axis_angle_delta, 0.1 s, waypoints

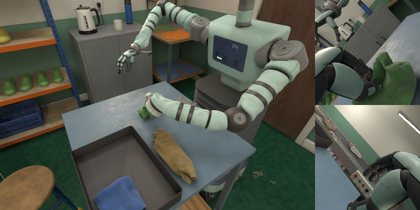R 516 -323 163, 49 21 -85, 77 34 53, 50, tips 13 8 105, 18 70 105, 4 71 105. L 492 -103 50, -9 -40 -91, 19 89 -41, 0, tips 19 -31 104, 18 -44 105, 6 -40 105. Base. Camera 818 510 576, -41 -68 -60, -85 53 -1

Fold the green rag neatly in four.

right position: 0.0 0.0 0.0; rotation: -0.16 -0.07 0.99 0.5; gripper: 4.9; thumb: 0.0 0.1 0.0; index: 0.0 -0.1 0.0; middle: 0.0 -0.1 0.0
left position: -0.1 0.7 -0.9; rotation: 0.94 -0.22 0.28 3.6; thumb: -0.2 -2.4 -1.1; index: -0.2 1.6 -0.8; middle: -0.2 0.7 -0.4
base: 0.0 0.0 0.0
